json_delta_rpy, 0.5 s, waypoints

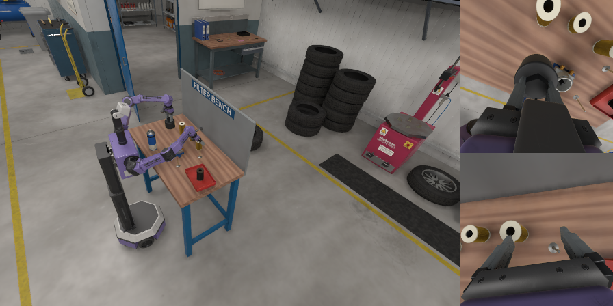R 690 -97 1165, 55 11 -83, 20 -98 0, 94. L 503 194 1281, 0 0 -100, 42 -91 0, 41. Base. Camera -13 -1639 2517, 43 62 -66, 86 -50 9

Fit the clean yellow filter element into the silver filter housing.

{"right": {"position": {"x": 32.4, "y": 80.4, "z": -26.0}, "rotation": {"roll": 0.0, "pitch": -0.3, "yaw": 7.8}}, "left": {"position": {"x": -0.3, "y": -0.2, "z": 0.7}, "grip": 0.34}}
